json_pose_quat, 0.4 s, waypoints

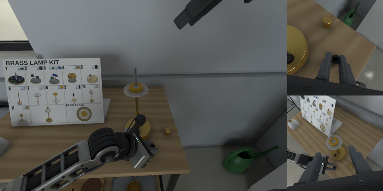R 341 -234 1230, 61 35 -71, 50 -87 0, 56. L 327 -165 839, 10 -70 -71, -99 -13 0, 16. Base. Head -24 36. Camera 120 -36 1249, 74 -33 -59, -41 -91 0
{"right": {"position": [0.341, -0.234, 1.230], "rotation": [0.098, -0.893, -0.237, -0.370], "gripper": 0.056}, "left": {"position": [0.327, -0.165, 0.839], "rotation": [0.251, 0.694, -0.609, 0.290], "gripper": 0.016}, "base": [0.000, 0.000, 0.000], "head": [-0.426, 0.630]}

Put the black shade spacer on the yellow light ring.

{"left": {"position": [0.327, -0.165, 0.872], "gripper": 0.008}}
